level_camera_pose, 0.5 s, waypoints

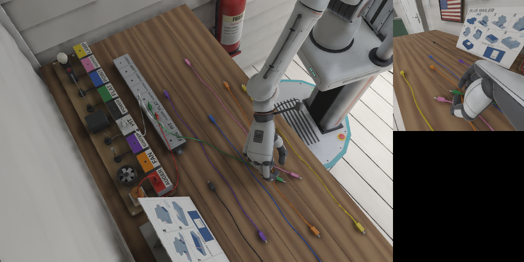R 278 1076 411, 49 83 -26, -50 2 -86, 12, tips 24 42 155, 25 88 157, 9 62 106, -14 57 94, -30 55 85. Base. Camera 1119, 0 89 46, 100 0 0
R570769353549583474450502414012t500500500i500500500m500500500r500500500l500500500 B500500500

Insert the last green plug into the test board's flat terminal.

R565770351547583470448498414006t500506498i500494498m500500496r500501497l500501497
